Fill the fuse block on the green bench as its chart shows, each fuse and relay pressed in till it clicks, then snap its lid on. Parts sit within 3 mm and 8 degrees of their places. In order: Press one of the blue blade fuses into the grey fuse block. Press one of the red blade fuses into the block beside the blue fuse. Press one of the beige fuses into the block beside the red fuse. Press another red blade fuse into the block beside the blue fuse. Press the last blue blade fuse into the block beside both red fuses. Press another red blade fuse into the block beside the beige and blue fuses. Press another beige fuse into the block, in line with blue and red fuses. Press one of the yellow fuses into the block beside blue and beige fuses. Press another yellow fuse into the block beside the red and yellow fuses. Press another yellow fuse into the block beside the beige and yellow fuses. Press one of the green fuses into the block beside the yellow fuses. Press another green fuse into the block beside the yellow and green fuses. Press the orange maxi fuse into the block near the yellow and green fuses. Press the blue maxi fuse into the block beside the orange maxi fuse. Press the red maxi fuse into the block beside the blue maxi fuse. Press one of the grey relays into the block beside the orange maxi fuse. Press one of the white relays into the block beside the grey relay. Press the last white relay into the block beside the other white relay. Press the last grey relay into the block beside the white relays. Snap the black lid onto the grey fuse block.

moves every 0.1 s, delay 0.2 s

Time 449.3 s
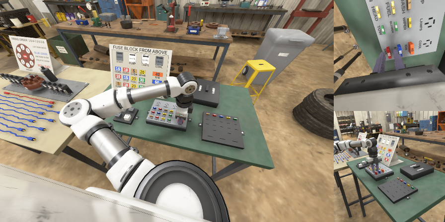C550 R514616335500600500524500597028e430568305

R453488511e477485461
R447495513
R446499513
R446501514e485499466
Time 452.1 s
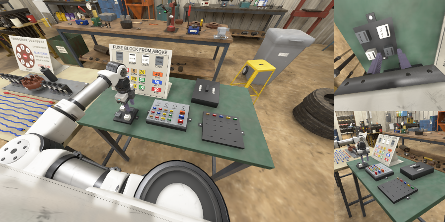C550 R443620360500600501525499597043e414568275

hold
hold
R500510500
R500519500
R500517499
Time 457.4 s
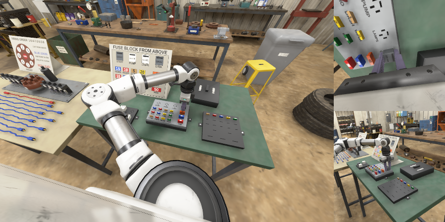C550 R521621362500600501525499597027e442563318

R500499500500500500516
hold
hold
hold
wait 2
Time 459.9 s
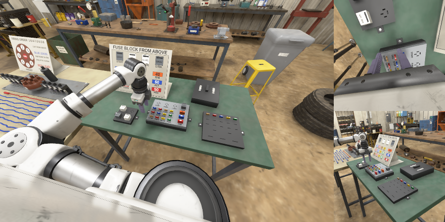C550 R461612350501600501525499597043e413564271

R462514493
R476519495
R489518498
R496512500
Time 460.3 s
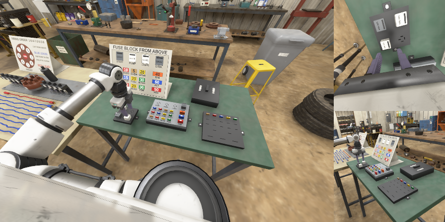C550 R442616347500600501525499597043e411568261

R500506500
hold
hold
hold
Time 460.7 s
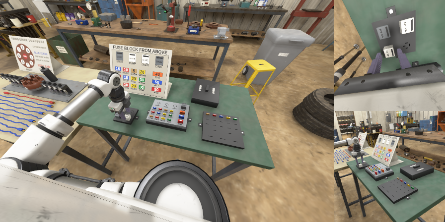C550 R440621346500600501525499597043e411570261

hold
R500510500
R501519500
R501517500
R500510500
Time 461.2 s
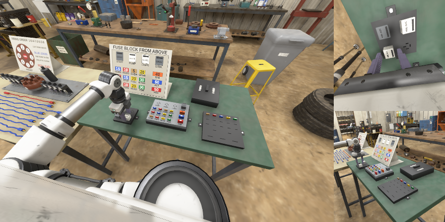C550 R440625346500600501525499597043e411571261

R500504500
hold
hold
R500500500500500500460
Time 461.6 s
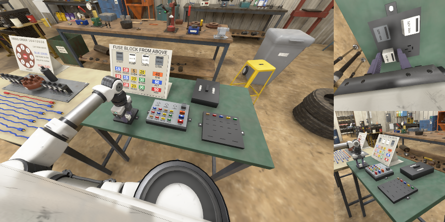C550 R440627346500600501525499597043e411573261

R500500500500500500460
R500500500500500500460
R500500500500500500467
hold
hold
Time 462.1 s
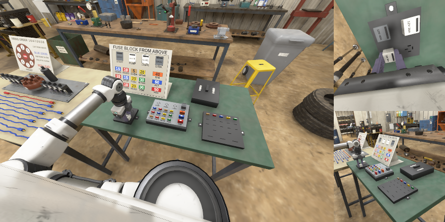C550 R440627346500600501525499597027e411573261

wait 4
R500491500
R501481500
R504470501
R509464502
R522466506
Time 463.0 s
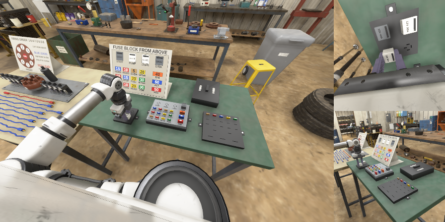C550 R441622346500600501525499597027e411569261

R536473510
R545485513e508490532
R549495514e510495536
R550499514e512498538
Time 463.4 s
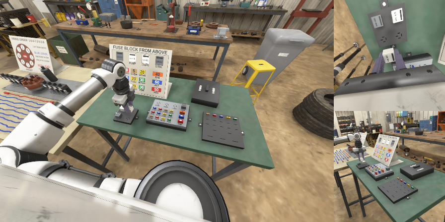C550 R452609349499600501524499597027e413562271

R550500514e514496538
R550500514e517496539
R550500514
R550500515
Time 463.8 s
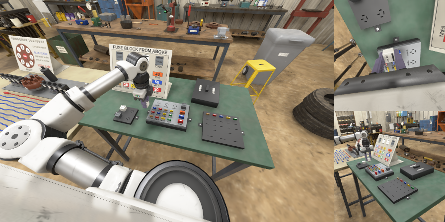C550 R474608355499600500525500597027e419560287

R550500515
R550504514
R547509513500500499500
R535516510
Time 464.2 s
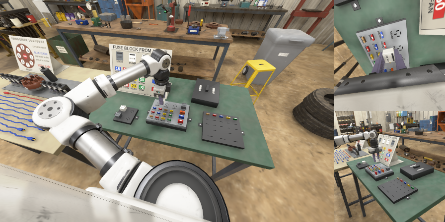C550 R495608362499600500525500597027e430558304

R521521506
R509518502
R503511501
R499505500
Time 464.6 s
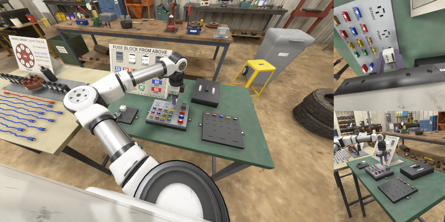C550 R509616365500600500524500597027e436561312

R499502500
hold
hold
R501500499
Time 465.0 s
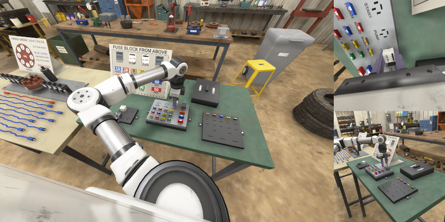C550 R509618365500600500524499597027e436562312

R501501499
R501502499
R500503500
R500505500
R500507500
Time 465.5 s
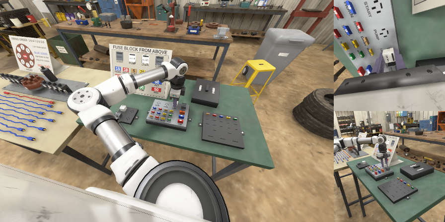C550 R509618365500600500524500597027e436562312

R500512500
R500516500
R500515500
R500510500
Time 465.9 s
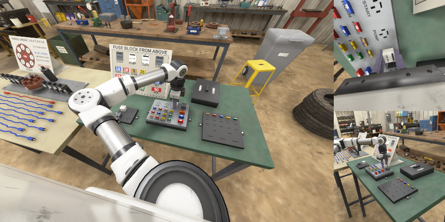C550 R509621366500600501524499597027e436564312

R500505500
R500501500
R500500500
hold
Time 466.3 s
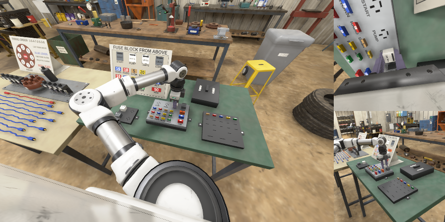C550 R509621365500600501524499597027e436564312

hold
R500500500500500500516
hold
hold
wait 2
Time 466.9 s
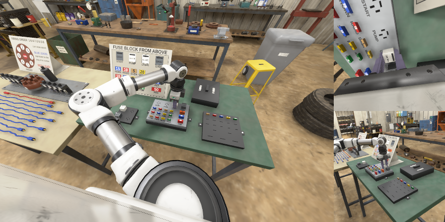C550 R509621365500600501524499597031e436564312

hold
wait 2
R500489500
R498478500
R485477499
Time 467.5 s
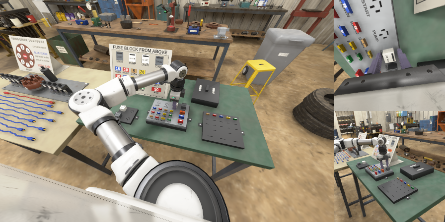C550 R509621365500600501524499597043e436563312

R470483499
R458491499
R451496499
R448499498
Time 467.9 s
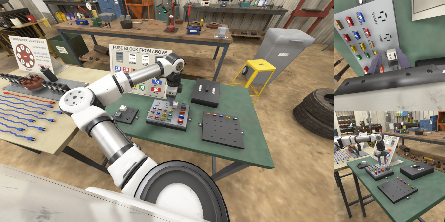C550 R502613365500600501524499597043e433560307

R448500499
R448501499
R448500499
R448500499
